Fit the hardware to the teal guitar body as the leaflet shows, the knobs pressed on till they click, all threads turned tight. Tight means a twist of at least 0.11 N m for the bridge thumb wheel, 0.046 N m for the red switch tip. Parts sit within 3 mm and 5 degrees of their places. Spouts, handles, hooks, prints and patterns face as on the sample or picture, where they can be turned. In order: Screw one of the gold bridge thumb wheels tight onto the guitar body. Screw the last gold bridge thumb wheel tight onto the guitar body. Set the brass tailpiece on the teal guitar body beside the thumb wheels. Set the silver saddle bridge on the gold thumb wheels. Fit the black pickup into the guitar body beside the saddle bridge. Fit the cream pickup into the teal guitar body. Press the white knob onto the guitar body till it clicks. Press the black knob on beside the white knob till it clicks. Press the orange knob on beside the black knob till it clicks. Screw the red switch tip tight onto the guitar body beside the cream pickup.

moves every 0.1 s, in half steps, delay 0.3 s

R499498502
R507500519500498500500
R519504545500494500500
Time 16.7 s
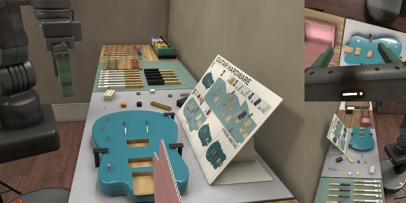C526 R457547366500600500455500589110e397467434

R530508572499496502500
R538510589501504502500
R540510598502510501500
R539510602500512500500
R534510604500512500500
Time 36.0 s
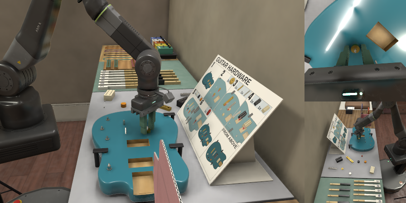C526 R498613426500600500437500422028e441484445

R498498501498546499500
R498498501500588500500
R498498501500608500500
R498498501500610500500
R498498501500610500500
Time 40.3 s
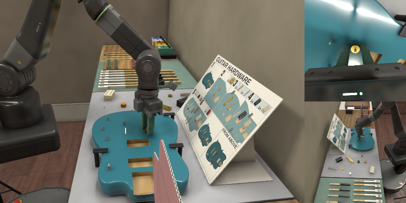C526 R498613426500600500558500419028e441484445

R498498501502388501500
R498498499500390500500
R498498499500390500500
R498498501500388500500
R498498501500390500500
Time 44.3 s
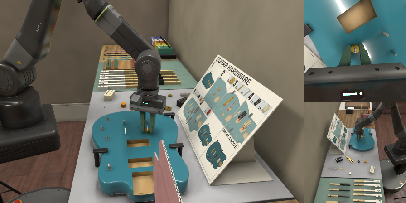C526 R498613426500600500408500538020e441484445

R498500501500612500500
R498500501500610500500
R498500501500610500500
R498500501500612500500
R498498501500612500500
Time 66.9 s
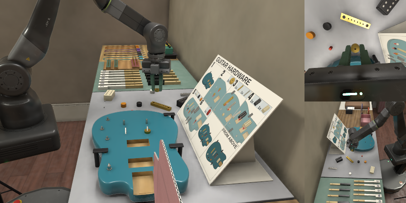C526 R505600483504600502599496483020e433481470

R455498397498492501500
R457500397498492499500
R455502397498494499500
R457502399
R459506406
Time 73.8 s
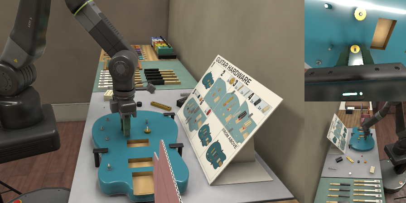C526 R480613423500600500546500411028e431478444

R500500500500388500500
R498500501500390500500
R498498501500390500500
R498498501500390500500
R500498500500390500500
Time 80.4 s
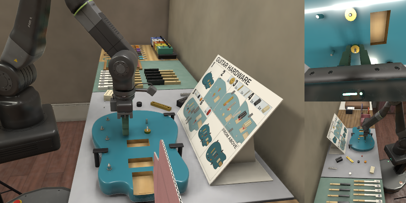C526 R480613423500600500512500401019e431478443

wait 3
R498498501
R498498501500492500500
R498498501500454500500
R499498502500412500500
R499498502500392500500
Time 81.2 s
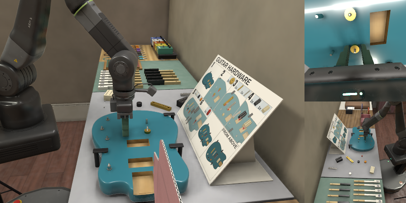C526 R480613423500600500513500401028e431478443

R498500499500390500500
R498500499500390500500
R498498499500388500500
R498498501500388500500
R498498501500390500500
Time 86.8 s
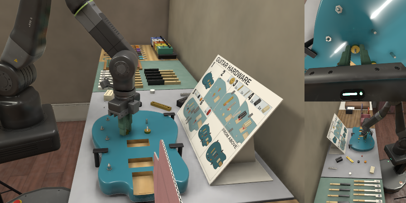C526 R480613423500600500559500581021e431478444

R498498499501612498500
R498498499500612500500
R498498499500610500500
R498498499498610499500
R498498499498612499500
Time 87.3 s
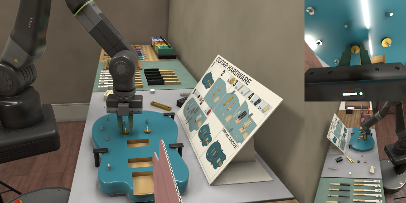C526 R480613423500600500599500490021e431478444

R498498499500612500500
R496498499500604500500
R496498499498564499500
R496498499498522499500
hold
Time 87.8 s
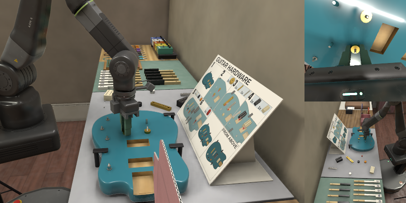C526 R480613423500600500541501409021e432478443

R496498499500500500500
hold
hold
R496498499498498499510
R496498499498498499508
hold
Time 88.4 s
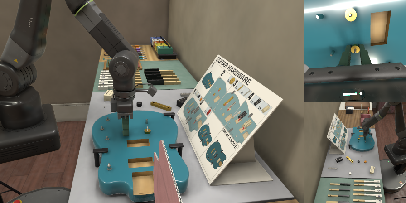C526 R480613423500600500513500401021e431478443

hold
hold
hold
R499498502500492500500
R499498502500454500500
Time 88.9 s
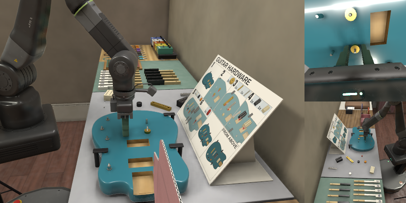C526 R480613423500600500513500401029e431478443

R498500501500412500500
R498500501500392500500
R498498501500390500500
R500498500500390500500
R498498499500390500500
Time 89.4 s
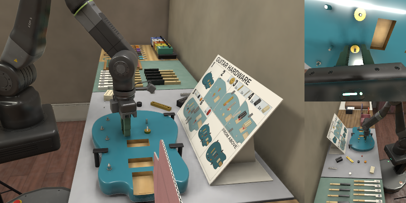C526 R480613423500600500546500411029e431478444

R498500501500388500500
R498498501500388500500
R498498501500390500500
R498498499500390500500
R498500499500388500500
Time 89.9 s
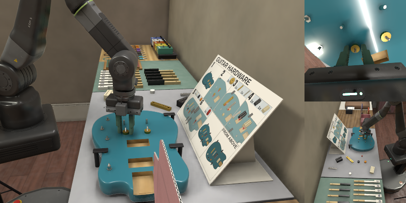C526 R480613423500600500600500494029e431478444

R500500500500388500500
R499498502500390500500
R498498501500390500500
R498498501500390500500
R498500499500390500500
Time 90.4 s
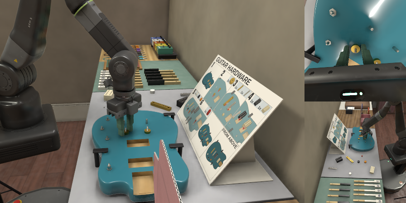C526 R480613423500600500555500584029e431478443

R498500499500388500500
R498498501500388500500
R498498501500390500500
R499498502501390498500
R500500500501388498500
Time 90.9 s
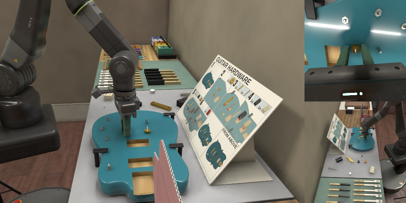C526 R480613423500600500456499590029e431478443

R498500499498388499500
R498498501498390499500
R498498501500390500500
R498498499500390500500
R498500499500388500500
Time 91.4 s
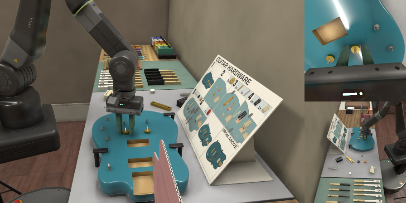C526 R480613423500600500400500507029e431478444

R498498501500388500500
R498498501500398500500
R498498501500436500500
R498500501500476500500
hold
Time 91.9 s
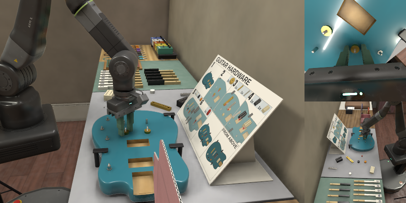C526 R480613423500600500444500417029e431478444

R500498500500500500471
R500498500
hold
hold
hold
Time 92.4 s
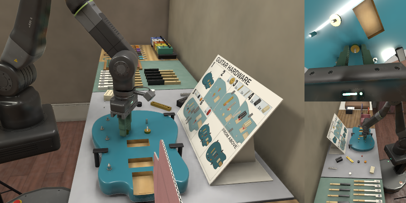C526 R480613423500600500470500405029e431478444

hold
R498500501500508500500
R498500501500546500500
R498500501500588500500
R498500501500608500500
R498500501500610500500
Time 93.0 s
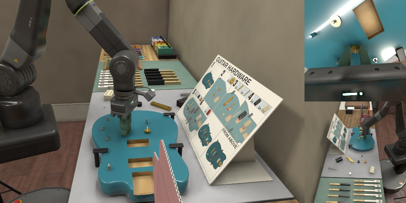C526 R480613423500600500468500405019e431478444

R498500501500610500500
R498500501500612500500
R498500501500612500500
R498500501500612500500
R498500501500610500500
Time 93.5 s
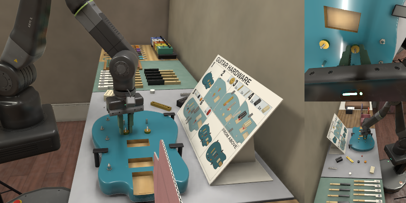C526 R480613423500600500405500470019e431478443

R498500501500610500500
R498500501500612500500
R499500502500612500500
R500500500500610500500
R500500500500610500500
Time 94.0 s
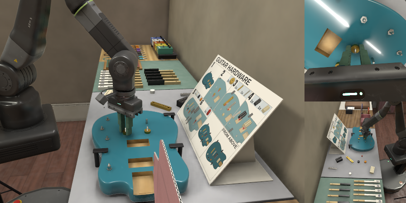C526 R480613423500600500426500568019e431478443

R500500500500610500500
R500500500500612500500
R500500500500612500500
R500500500500610500500
R498500499500610500500
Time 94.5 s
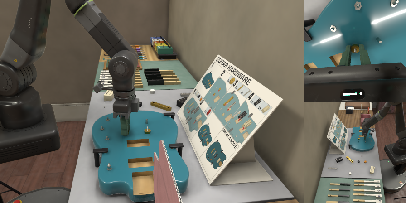C526 R480613423500600500521500598019e431478443

R498500499499612502500
R498500499499612502500
R498500499500610500500
R498500499500610500500
R498500499500612500500
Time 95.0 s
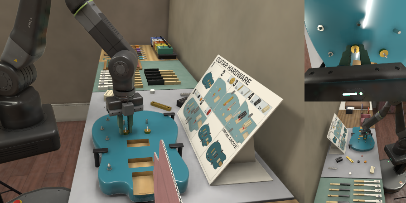C526 R480613423500600500595500531019e431478444

R498500499500612500500
R498500499500610500500
R498500499500610500500
R498500499500604500500
R496500499500564500500
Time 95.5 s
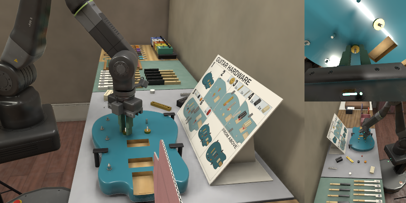C526 R480613423500600500574500433019e431478444

R496500499500522500500
R496500499500504500500
hold
R496500499500500500510
R496500499500498500509
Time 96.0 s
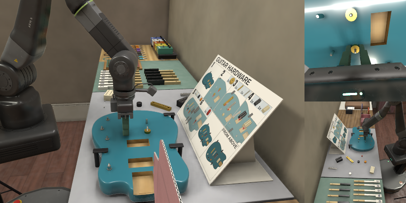C526 R480613423500600500514500401019e431478444

hold
hold
R498498499
R499498502500500500500
R499498502500492500500
R498498501500454500500
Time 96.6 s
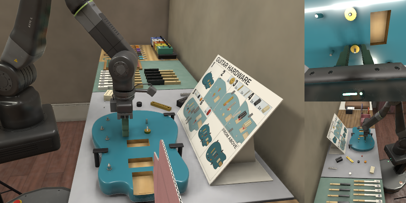C526 R480613423500600500513500401028e431478444

R498498501500412500500
R498500501500392500500
R500500500500390500500
R500498500500390500500
R498498501500388500500
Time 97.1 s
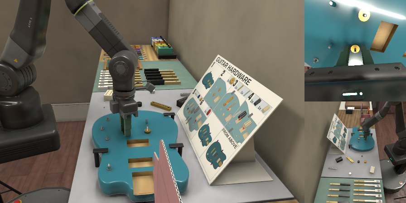C526 R480613423500600500555500416028e431478444

R498498501500388500500
R498500501500390500500
R498500499500390500500
R498498499500388500500
R498498499500388500500
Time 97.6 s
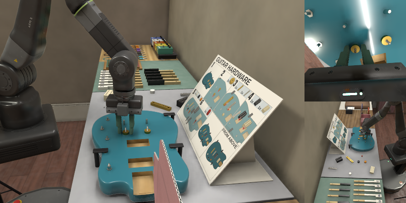C526 R480613423500600500600500505028e431478444

R498498501500390500500
R498500501500390500500
R499500502500388500500
R499498502500388500500
R498498499500390500500
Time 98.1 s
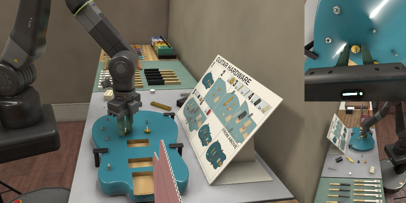C526 R480613423500600500546500589028e431478443

R498498499500390500500
R498500501500388500500
R498500501500388500500
R498498501500390500500
R498498499501390498500
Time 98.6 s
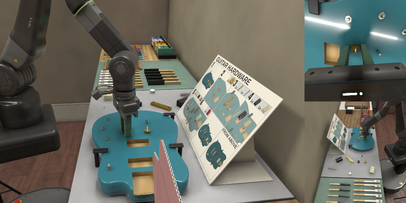C526 R480613423500600500447500585028e431478443

R500498500501388498500
R498498499498388499500
R498500501498390499500
R498500501500390500500
R499498502500388500500
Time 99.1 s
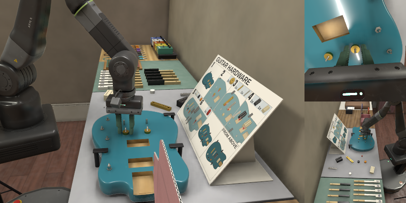C526 R480613423500600500400500496028e431478443

R499498502500388500500
R498498501500396500500
R498500499500436500500
R498500499500478500500
hold
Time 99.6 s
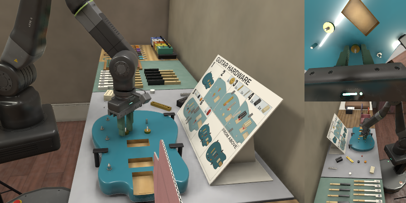C526 R480613423500600500453500412028e431478444

R498498501500500500472
hold
hold
hold
R498498499501508498500
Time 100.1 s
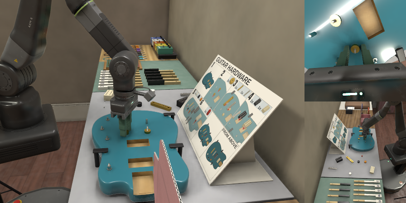C526 R480613423500600500470500404026e432478444

R498498499501546498500
R498498499500588500500
R498498499500608500500
R498498499500610500500
R498498499500610500500
